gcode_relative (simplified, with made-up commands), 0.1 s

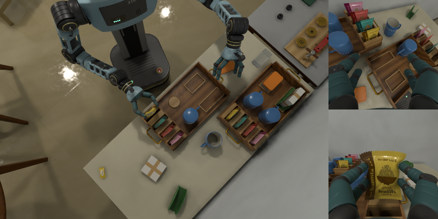R 531 -64 978, 93 37 0, 37 -93 0, 60, tips 19 -38 131, 19 38 131, -19 38 131, -19 -38 131. L 518 331 1004, 64 -31 -71, -21 -95 23, 94, tips 19 55 131, 19 -55 131, -19 -55 131, -19 55 131. Base. Camera 705 -53 2021, -14 5 -99, 39 92 -1

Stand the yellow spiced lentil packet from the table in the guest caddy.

T1 G91 G1 X-0.2 Y0.4 Z-6.9 A0.0 B0.0 C0.0 S58.2
T2 G91 G1 X0.0 Y0.0 Z0.0 A0.0 B0.0 C0.0 S94.5
